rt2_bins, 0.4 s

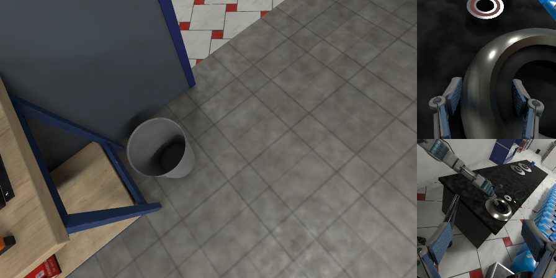R 466 -76 392, 24 91 -35, 91 -9 40, 96. L 747 420 15, 67 28 -68, 38 -92 0, 70. Base. Camera -1248 728 842, 19 -25 -95, -95 -30 -10

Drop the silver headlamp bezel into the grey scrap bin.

0 128 128 128 128 128 128 0 128 128 140 128 128 128 97 128 128 128
